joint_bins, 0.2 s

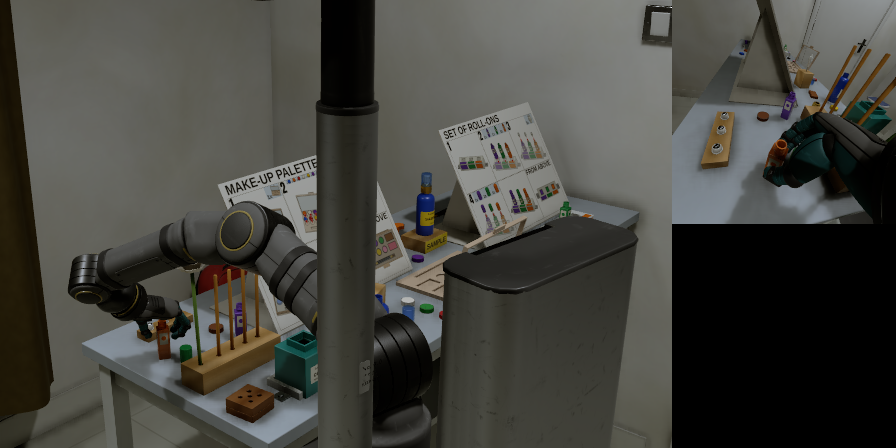R joints 5 65 35 61 -79 85 165, 624 -17 51, 45 -20 -87, -41 -91 0, 31, tips 13 17 105, 18 61 106, 4 61 105. Torso joints 475. Base. Camera -587 623 739, 71 -61 -34, -65 -76 0

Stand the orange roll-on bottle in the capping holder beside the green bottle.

128 128 128 128 128 128 128 93 128 128 128 128 126 128 128 127 128 128 128 128 128
